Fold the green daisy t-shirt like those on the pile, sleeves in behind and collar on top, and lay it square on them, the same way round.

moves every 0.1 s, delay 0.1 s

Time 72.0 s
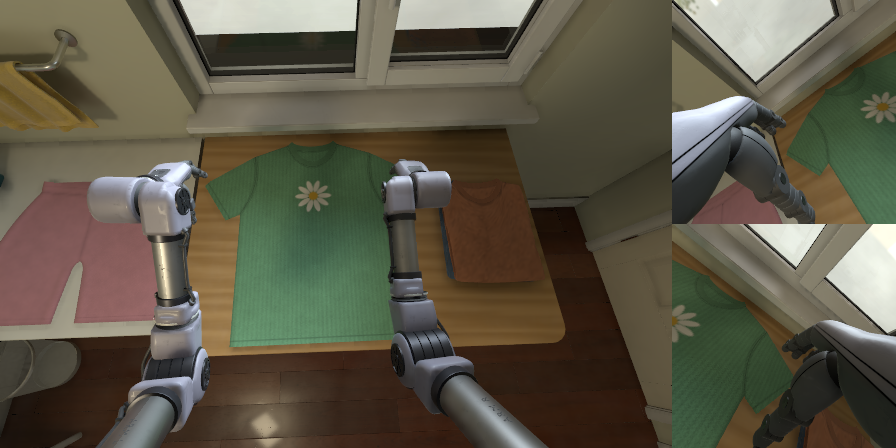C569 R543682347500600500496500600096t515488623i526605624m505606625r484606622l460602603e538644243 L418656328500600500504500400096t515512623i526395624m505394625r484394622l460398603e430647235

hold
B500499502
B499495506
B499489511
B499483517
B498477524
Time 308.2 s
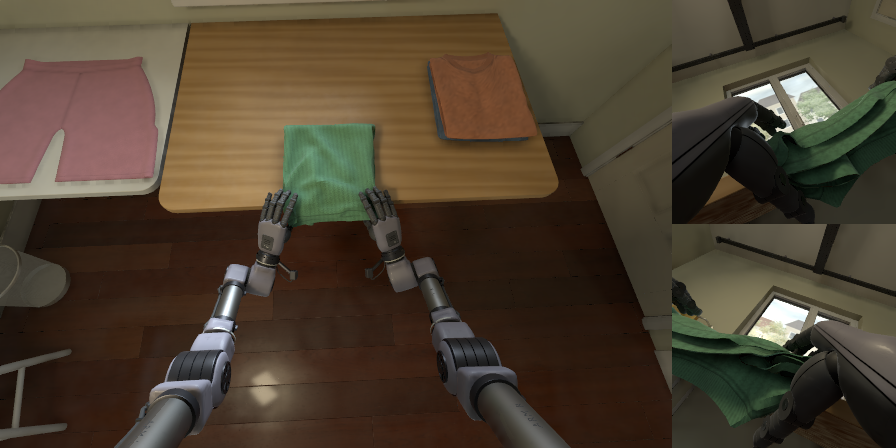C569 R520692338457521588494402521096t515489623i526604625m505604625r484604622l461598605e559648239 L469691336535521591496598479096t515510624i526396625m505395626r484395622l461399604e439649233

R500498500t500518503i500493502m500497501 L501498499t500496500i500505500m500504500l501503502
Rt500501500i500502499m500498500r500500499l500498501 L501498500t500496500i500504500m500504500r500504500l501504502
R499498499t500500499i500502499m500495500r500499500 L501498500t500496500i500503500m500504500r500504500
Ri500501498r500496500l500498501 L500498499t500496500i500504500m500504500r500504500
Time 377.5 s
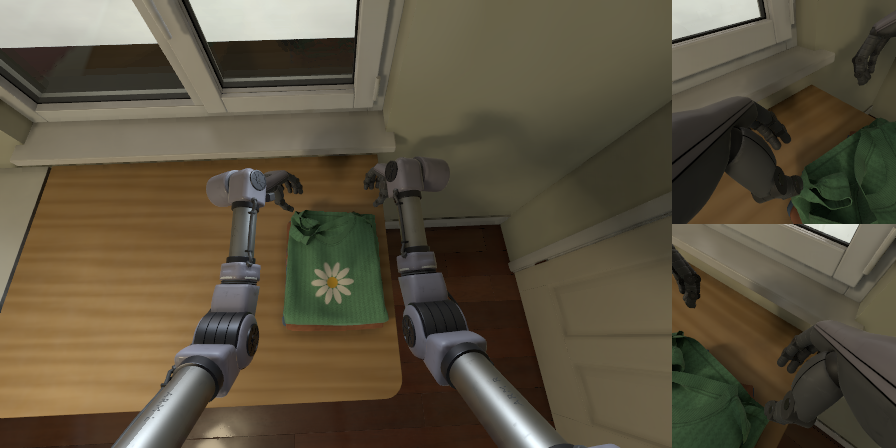C569 R526690347472593476473516595047t515516624i523578625m505578625r486578621l465578610e543639255 L469692344541590482473493404044t515483624i523424626m505423625r487423622l466422610e452640250

R515485490505502497500t500496500i500504500m500504500r500504500l499504500 L501491488510502497500t500504500i500496500m500496500r500496500l499497500
R517485490505502497500t500499500i500501500m500501500r500501500l500501500 L501492487510502498500t500501500i500499500m500499500r500499500l500500499
R518486489505502497500t500496500i500504500m500504500r500504500l499504500 L501493486510502498500t500504500i500496500m500496500r500496500l499496500
R518486489505502496500t500499500i500501500m500501500r500501500l500501500 L502494484511502498500t500501500i500499500m500499500r500499500l500499500
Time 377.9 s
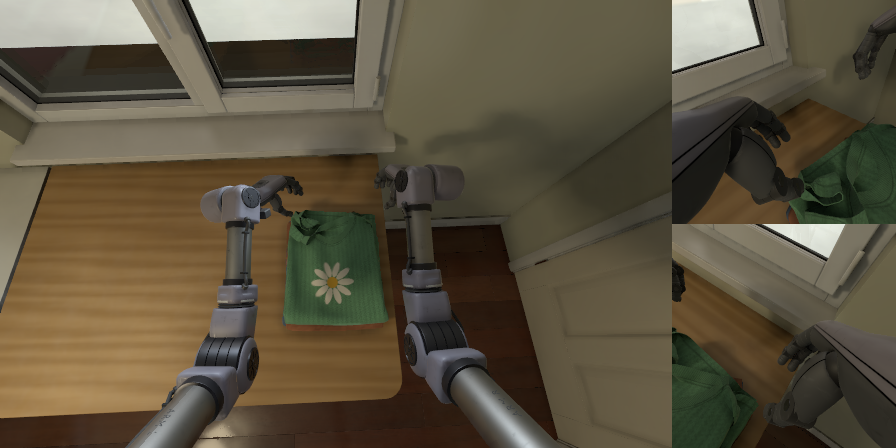C569 R533682343476596486478508597053t515513624i524580625m505581625r486581621l465581610e544644247 L470688339543590496470510405050t515486624i523421626m505420625r486420622l465420609e452646240

R519488488504502496500t500496500i500504500m500504500r500504500l499504500 L502496483511503499500t500504500i500496500m500496500r500496500l499496500
R520490488503502496500t500499500i500501500m500501500r500501500l500501500 L502497483510503499500t500501500i500499500m500499500r500499500l500499500
R517492490502502497500t500495500i500504500m500504500r500504500l499503500 L502498486508502499500t500505500i500496500m500496500r500496500l499496500
R512495492502502498500t500493500i501507500m500506500r499506500l499504499 L501500490506501500500t500506500i501495500m500495500r500495500
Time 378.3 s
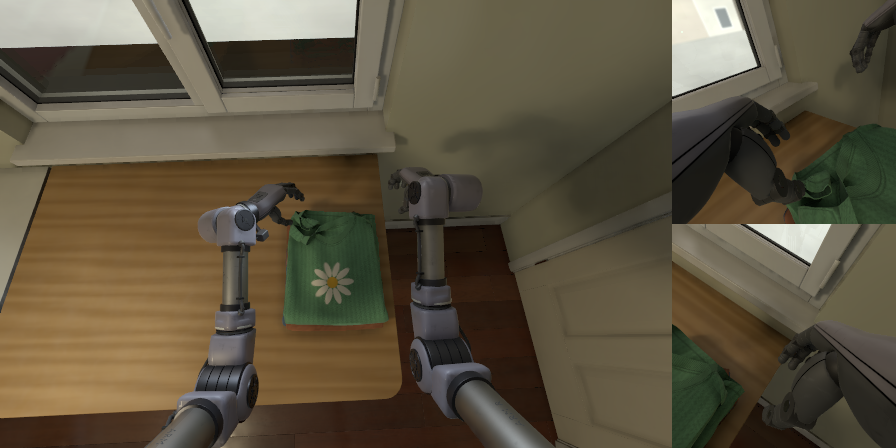C569 R542677338481598493481504598059t515510624i524583626m505584625r486584621l464585610e547647241 L471686332545589508466525409056t515488624i524418626m505417625r486417622l464417610e452650229

R506497496t500490500i501510500m500510500r499510500l499507498 L501500495
R503499499500500499500l499506498
Ll500499500
hold
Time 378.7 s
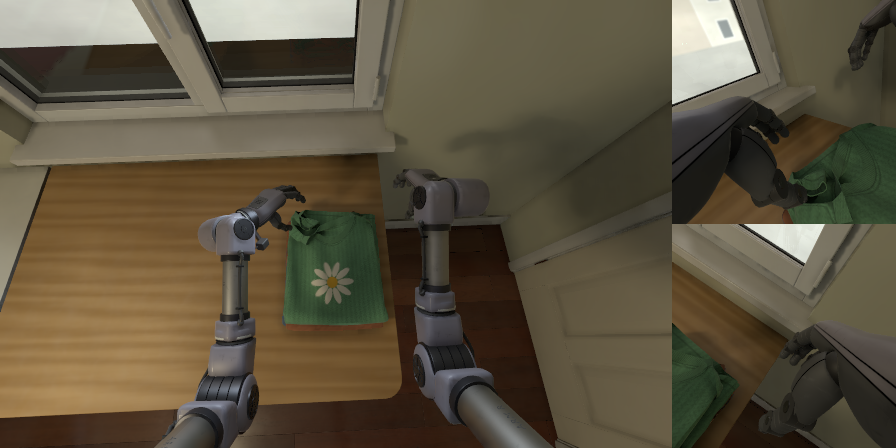C569 R544676337483598494482503598078t514501625i525593626m505593625r485594621l462592608e548648238 L471686330545589511466529411066t515494624i524413626m505412625r486412622l464414610e452651224

Li500499500
Lt500502500i500497500m500505499r500501500l500499500
Lt501507501i501491501m500522490r501516496l501506501
Lt500513500i501487500m500537472r503539479l506530497
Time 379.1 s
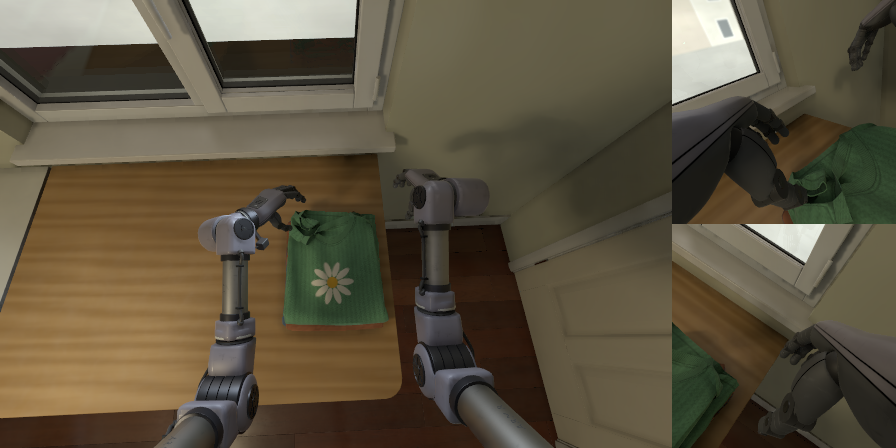C569 R544676337483598494482503598079t514500624i525594626m505594625r485594621l462593608e548648238 L471686330545589511466528410067t515495624i524411626m505415625r486413621l463412609e452651224

Lt500515499i501487499m500537459r503545456l510550476
Lt500511498i501492498m500522461r502529452l508540456
Lr500510467l503520456
Lm500501491l500501473
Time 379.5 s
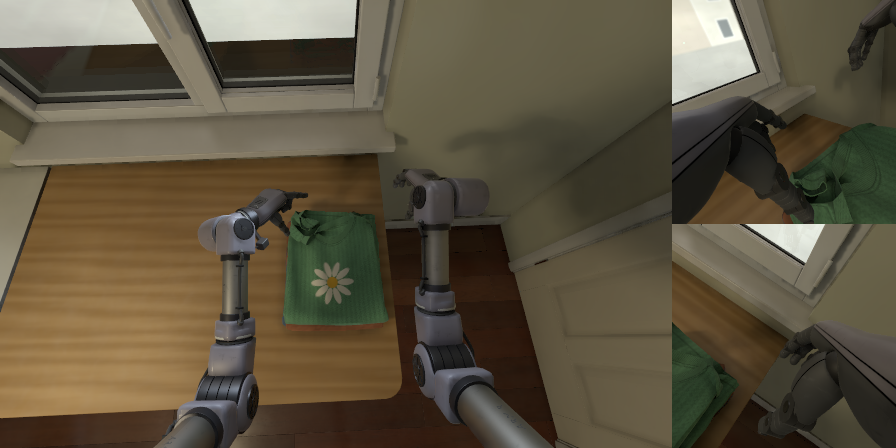C569 R544676337483598494482503598079t514500624i525594626m505594625r485594621l462593608e548648239 L471686330545589511466528410070t515511623i526396625m505456580r489460574l474464577e452651225

Lm500500497r500500495
Lt500497501i500502501l500499496
L500501498501500500500t500497501
L500501496502501500500t500494501i499506501
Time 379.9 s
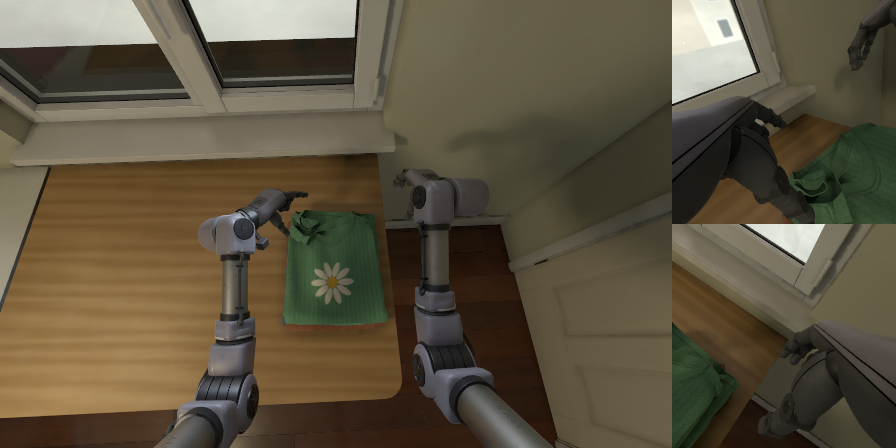C569 R544676337483598494482503598079t514500624i525594626m505594625r485594621l462593608e548648239 L471686330545589511466528410071t515512623i526395625m505456575r489460566l473463560e452651225

L501503494502501500500t500492502i499508502m500500499
L502503493503501500500t500498500i500501500
L502503492503500500500t500498500i500501500
L502504492503500500500t500498499i500502499
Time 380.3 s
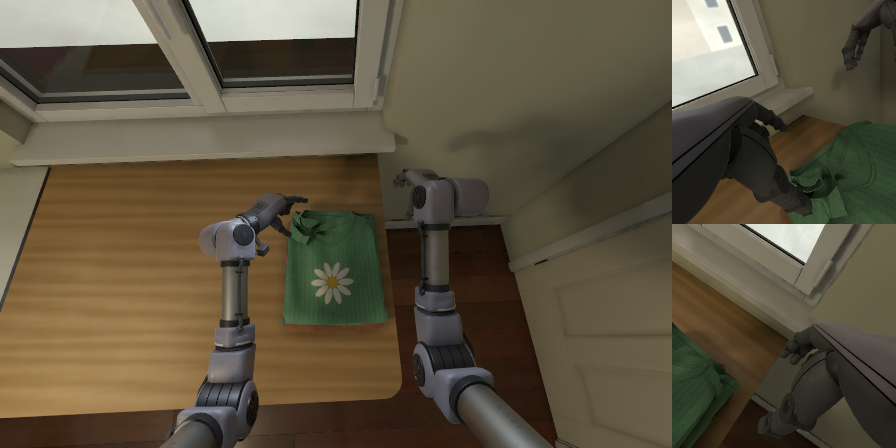C569 R544676337483598494482503598079t514500624i525594626m505594625r485594621l462593608e548648239 L472687328545588514465532412060t515505625i525402626m505456574r489460566l473463559e452652222

L502505492503501500500t500496500
L502504493503501500500t500496500i500503500
L501505493503501500500t500495500i500505500
L502505493503500500500
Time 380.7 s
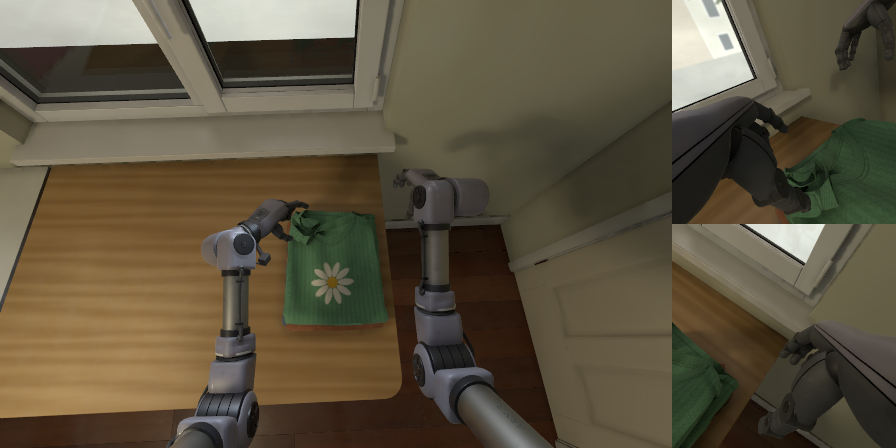C569 R544676337483598494482503598079t514500624i525594626m505594625r485594621l462593608e548648239 L472689325545588517464535414055t515501625i525405626m505456574r489460566l473463559e452653217

L501505494502500501500t500496500i500504500
L502505494502500501500t500496500i500504500
L502505495502501501500t500495500i500505500
L502506495502501500500t500494500i500506500
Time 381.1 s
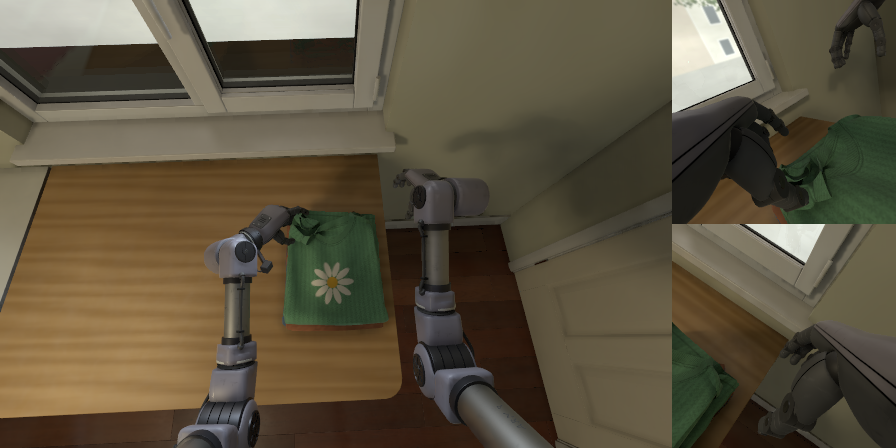C569 R544676337483598494482503598079t514500624i525594626m505594625r485594621l462593608e548648239 L473691322544588520463538415047t515496624i524411626m505456574r489460566l473463559e453653214

L501506496502500500500t500496500
L501506496502500501500t500495500i500505500
L502506496t500493500i500505500
L502506497501500500500t500491500i500506500
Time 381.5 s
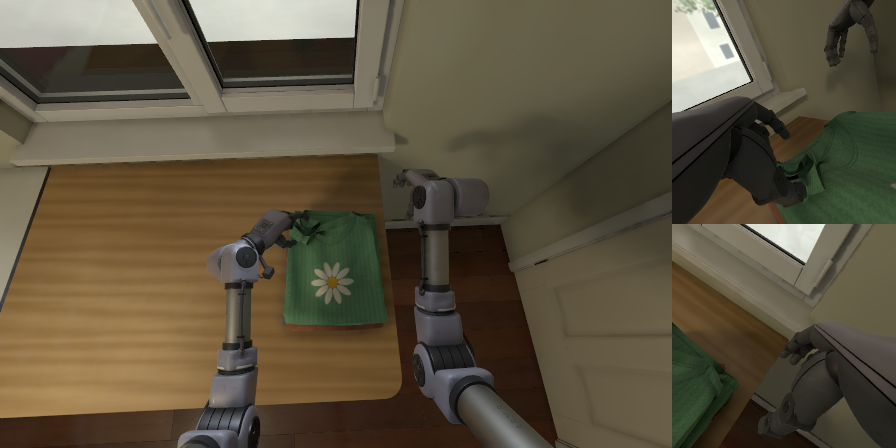C569 R544676337483598494482503598079t514500624i525594626m505594625r485594621l462593608e548648239 L474693321543587523462540417038t515490624i524417626m505456574r489460566l473463559e453653212

L501506497502500501500t500492500i500505500
L501506497t500493500i500505500
L502507497501500501500t500499500i500505500
L502507497501500501500t500498500i500505500
